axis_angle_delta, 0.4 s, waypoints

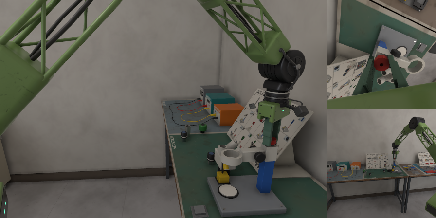R 912 -193 195, 0 0 -100, -99 -11 0, 35. Base. Camera 307 -531 498, 51 81 -29, 84 -53 -2

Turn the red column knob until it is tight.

position: -0.1 0.1 0.0; rotation: 0.01 0.00 -1.00 38.4; gripper: 2.2
base: 0.0 0.0 0.0
